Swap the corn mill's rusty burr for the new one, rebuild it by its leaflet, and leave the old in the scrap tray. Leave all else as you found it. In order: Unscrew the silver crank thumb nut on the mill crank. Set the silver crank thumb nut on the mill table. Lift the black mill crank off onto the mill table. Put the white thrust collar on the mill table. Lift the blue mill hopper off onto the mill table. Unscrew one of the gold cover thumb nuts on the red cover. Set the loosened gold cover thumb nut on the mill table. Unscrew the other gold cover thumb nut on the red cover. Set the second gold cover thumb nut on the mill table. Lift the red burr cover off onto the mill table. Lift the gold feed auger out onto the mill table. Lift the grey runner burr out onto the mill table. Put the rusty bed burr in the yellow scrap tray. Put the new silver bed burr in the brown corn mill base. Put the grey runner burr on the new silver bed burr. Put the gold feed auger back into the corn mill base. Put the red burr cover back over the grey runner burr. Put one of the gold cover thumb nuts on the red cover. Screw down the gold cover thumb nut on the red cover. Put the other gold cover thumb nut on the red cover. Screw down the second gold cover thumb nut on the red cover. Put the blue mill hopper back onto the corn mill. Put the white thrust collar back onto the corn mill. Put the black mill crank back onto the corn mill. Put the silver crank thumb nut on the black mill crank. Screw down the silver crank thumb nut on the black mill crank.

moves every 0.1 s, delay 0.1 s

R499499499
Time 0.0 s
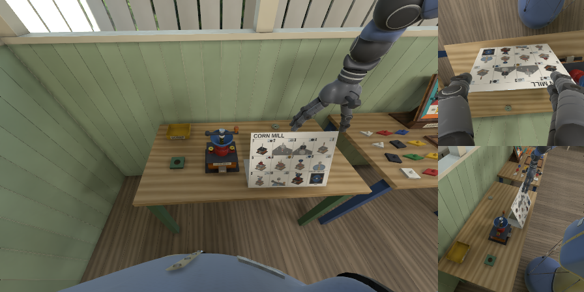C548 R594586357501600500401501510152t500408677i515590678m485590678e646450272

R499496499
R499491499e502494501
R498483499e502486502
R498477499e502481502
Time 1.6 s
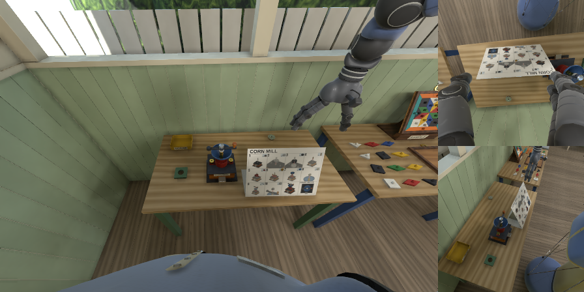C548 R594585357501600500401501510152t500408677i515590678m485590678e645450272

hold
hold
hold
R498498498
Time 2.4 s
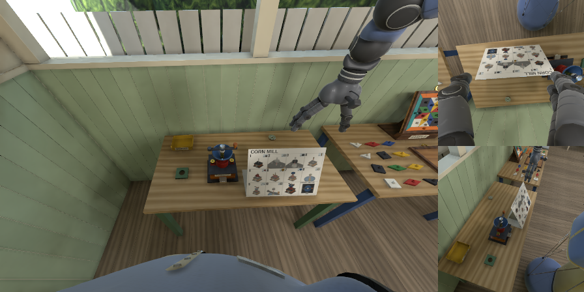C548 R593586357500600499401500510152t500408677i515590678m485590678e645450272

B485544501
B483552501
B481558501
B479561501
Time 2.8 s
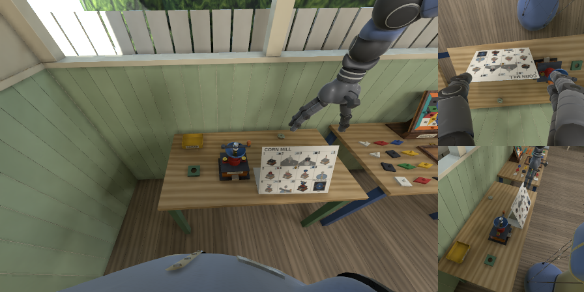C548 R593585357501600500401501510152t500408677i515590678m485590678e648449273

B479561500
B480560501
B482556501
B484549501
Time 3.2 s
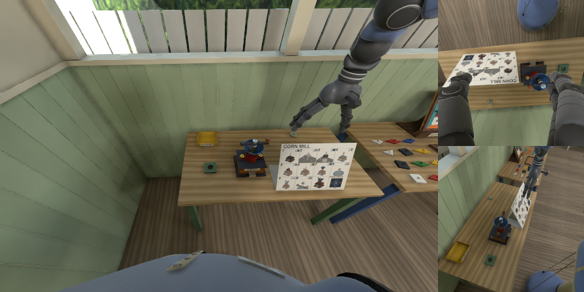C548 R594585357501600500401501510152t500408677i515590678m485590678e646450272

B486541501
B489531500
B493519500
hold
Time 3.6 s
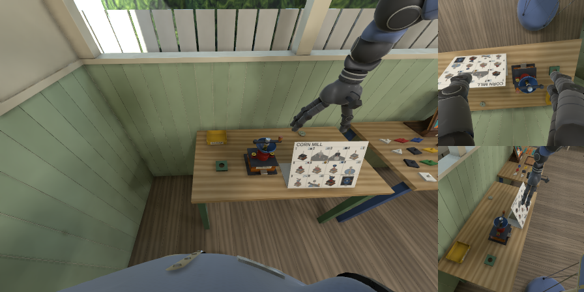C548 R595586357501600499401501510152t500408677i515590678m485590678e649450272

hold
hold
hold
hold
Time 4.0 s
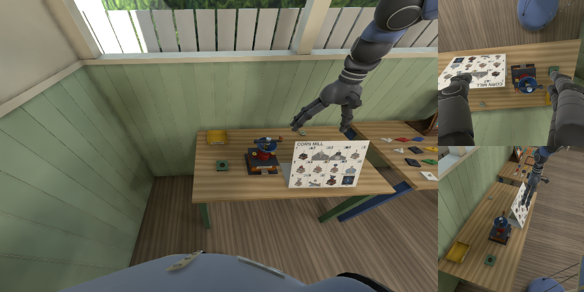C548 R595586357500600499401500510152t500408677i515590678m485590678e646450272

hold
hold
hold
R500499499
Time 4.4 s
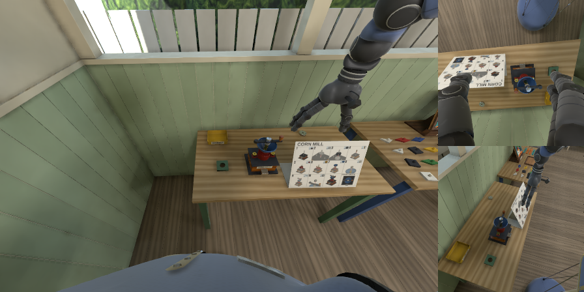C548 R594585357501600500401501510152t500408677i515590678m485590678e646450272

hold
hold
R499498499
R501497498501501500500
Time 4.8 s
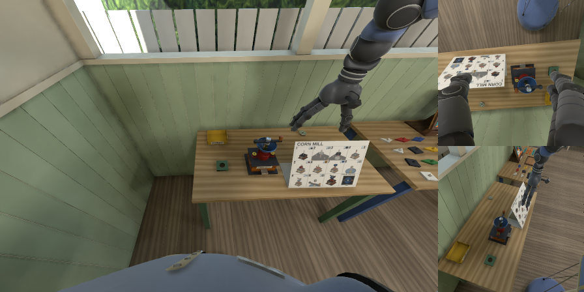C548 R594586357501600499401501510152t500408677i515590678m485590678e645450272

R503497498501502500500
R504497498500502500500
R504496498500502500500
R505496498501503500500
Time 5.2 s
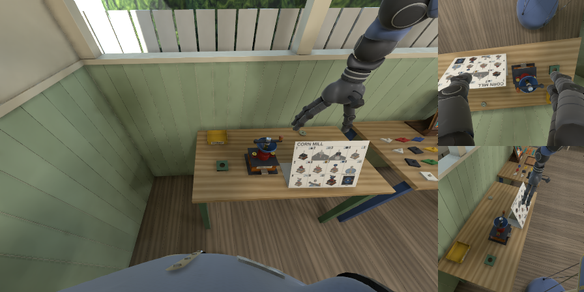C548 R596585357500600500401500513152t500408677i515590678m485590678e647450270

R506495497501503500500e506501491
R508495496501504500500e505501490
R508495496502504500500e506502489
R509495496502504500500e508503489
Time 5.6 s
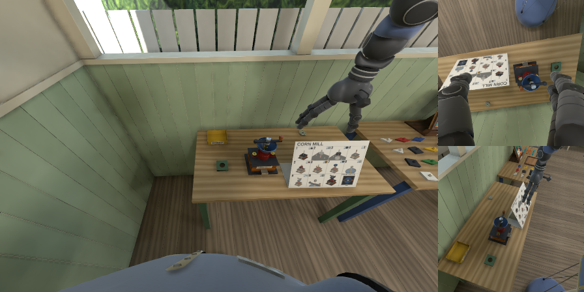C548 R600583356500600502402500518152t500408677i515590678m485590678e648450266

R510494496501504500500e508503489
R511494496501505501500e509504488
R511495495502506501500e509504486
R512494495502506500500
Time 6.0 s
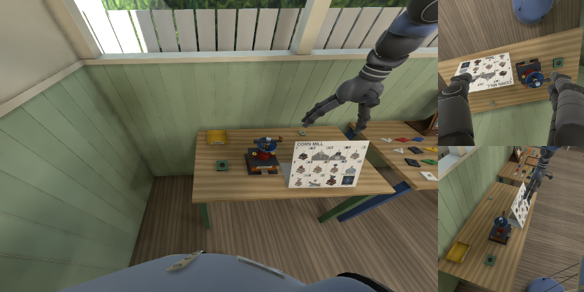C548 R605582354499600504403498525152t500408677i515590678m485590678e651451261

R512494494502506500500
R513494494502506501500
R513495493501506501500e511507483
R514495493501507502500e509506482
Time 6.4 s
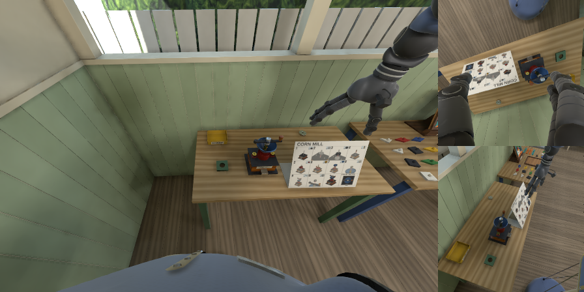C548 R611580353498600507406496533152t500408677i515590678m485590678e656453254

R513495493502507502500e510506481
R514495492502507501500e512508480
R514496491502508501500e512510481
R514497491502508502500e512511480
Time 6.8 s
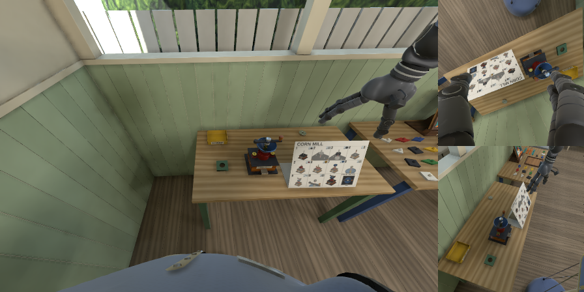C548 R617578350496599510410492543152t500408677i515590678m485590678e660455245

R514497491502508502500e512511480
R514498491502508503500e513513480
R513498491502508503500
R512499491502508503500
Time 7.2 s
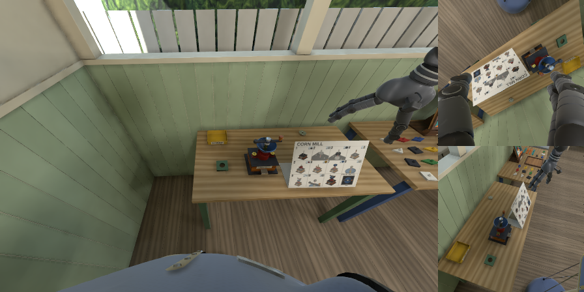C548 R624578347493599514417486554152t500408677i515590678m485590678e665459236

R512500490501508503500e512516480
R512500490501509503500e511516480
R510501491502509503500e512518479
R509502491502508504500e513520480
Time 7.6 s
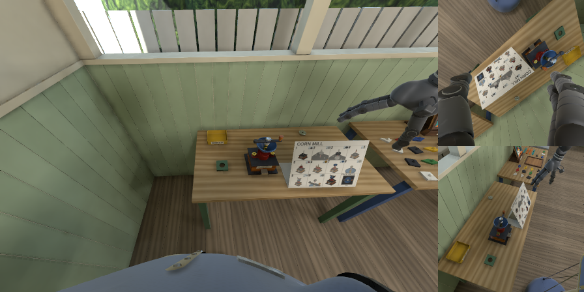C548 R630578343490598518425481563152t500408677i515590678m485590678e670466227

R509503490501508505500e514521480
R508504491501509505500
R507505492501509504500
R505506493501508504500
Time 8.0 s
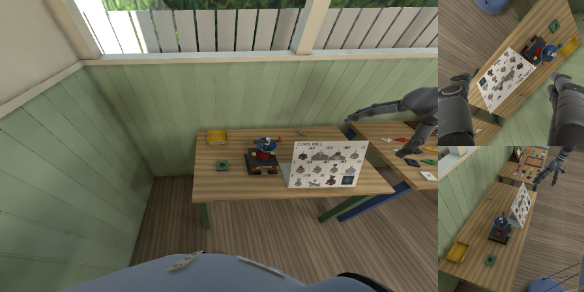C548 R633580340485597521434474571152t500408677i515590678m485590678e675475218

R504506493501507505500
R502507493501507506500
R501508494501508506500
R499509495501508506500
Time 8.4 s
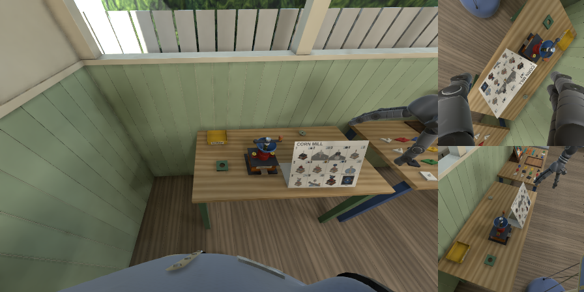C548 R636584337479595525447467578152t500408677i515590678m485590678e680485211

R498508496501507506500e511531488
R496509497500506506500e512533491
R494510499500506506500e511532494
R493510500500506506500e510530494
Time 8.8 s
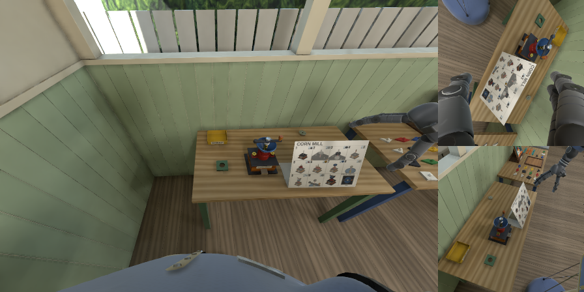C548 R635589336473592528459462583152t500408677i515590678m485590678e685497206

R491510500500506506500e509530496
R489510501500505507500e509531497
R488510502500505507500e508531498
R486509503499504507500e508530501
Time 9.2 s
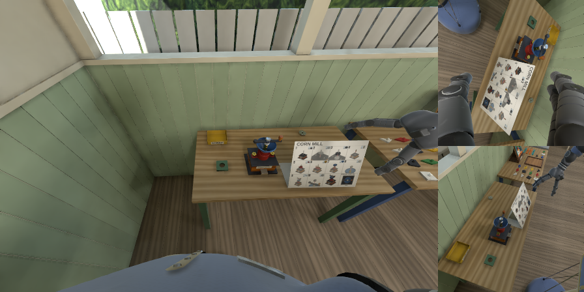C548 R632594337466589531470459586152t500408677i515590678m485590678e689511205

R484509504499504506500e507529504
R483509505499504506500e506528505
R482509506499503506500e506527506
R480508507499503506500e505525509
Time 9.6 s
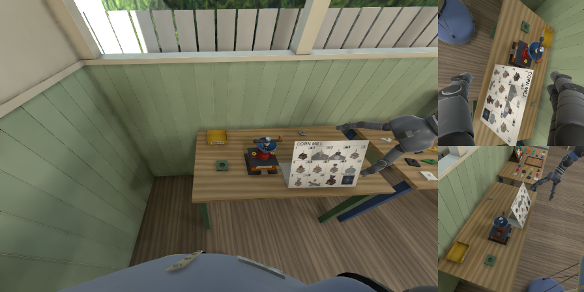C548 R625598339460586532479457588152t500408677i515590678m485590678e692524207

R479507507499503506500e504524509
R477506507498502506500e505524511
R476505508498501506500e504521514
R475505509498501506500e503519515
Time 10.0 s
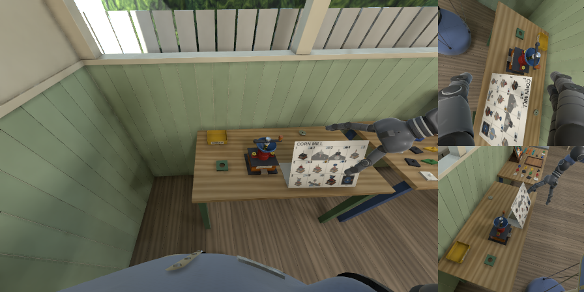C548 R616602342453582532487458590152t500408677i515590678m485590678e694537213

R475504509499501505500e502518515
R474503508499501505500e501516516
R473501509498501505500e501516517
R472502508498500504500e500516520
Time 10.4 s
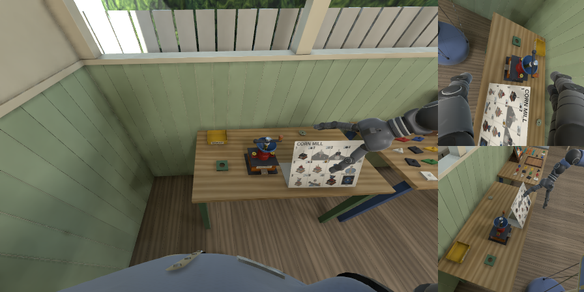C548 R606604346447579530491459591152t500408677i515590678m485590678e695546221

R472501508498500503500
R471500508498500503500e500510521
R471499508498499503500e499506521
R468497509498499503500e499505527
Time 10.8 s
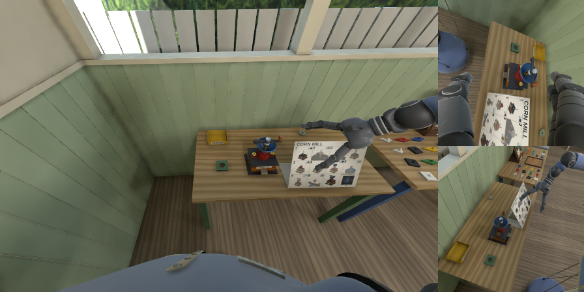C548 R595606350444578528493462592152t500408677i515590678m485590678e695554231

R466497509497499503500e497507528
R466496508497498502500e497504530
R469497507498498501500e496503526
R470495505498498501500e496502526
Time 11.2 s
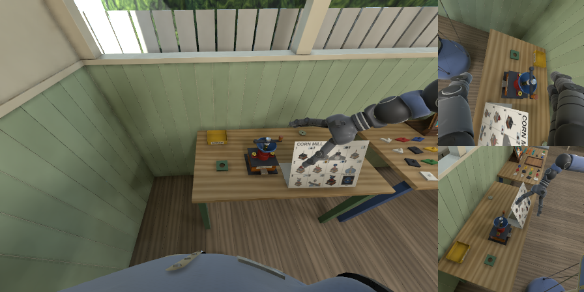C548 R583605353441577524493466594152t500408677i515590678m485590678e694556244

R471494505498499501500e496498525
R473497504498499500500e496499524
R474494504498499500500e495496524
R475495503498498500500e495495523
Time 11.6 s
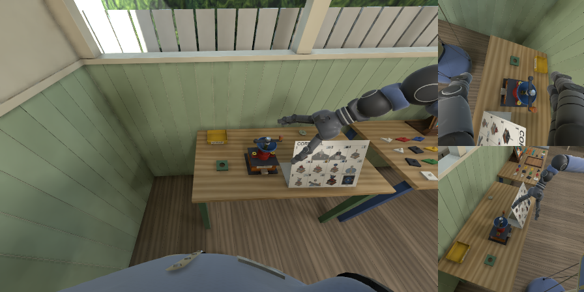C548 R572603356440577521492468594152t500408677i515590678m485590678e692556257

R475495502498498499500e494493523
R477496502498499498500e493495524
R477494502499499498500e493493523
R478496501499499498500e494491521
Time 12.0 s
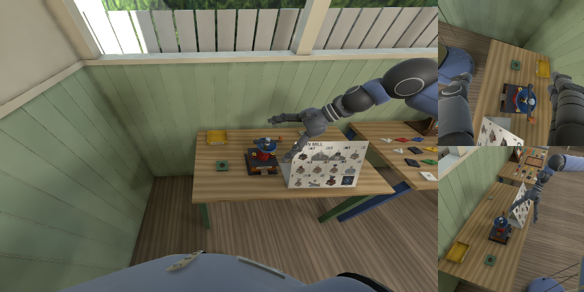C548 R561603357441579516489472595152t500408677i515590678m485590678e689555268

R479495500498499498500e493490519
R481494500498499498500e494489520
R481495500499499497500e492488519
R482496500499499497500e493487518
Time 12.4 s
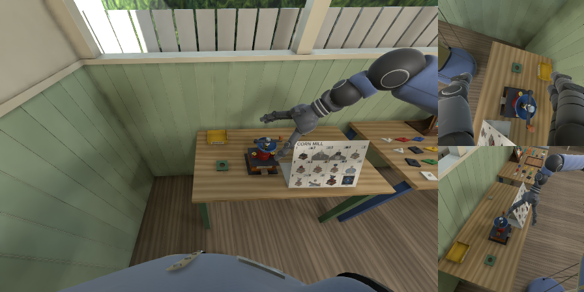C548 R553601358443581514487474596152t500408677i515590678m485590678e685549279

R483496500499499497500e493487517
R485495500499499497500e493486515
R486496499499499496500e493486516
R487496499499500496500e492486515
